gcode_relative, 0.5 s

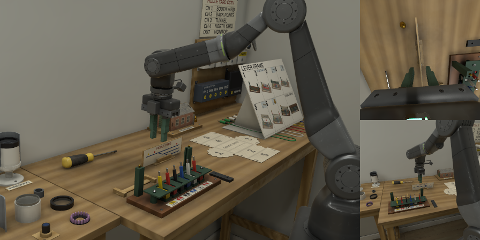R 600 -3 88, 0 0 -100, -97 23 0, 30. Base. Camera 104 1080 486, 36 -89 -28, -92 -39 8

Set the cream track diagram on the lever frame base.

G91 G1 X-1.0 Y0.5 Z-35.5
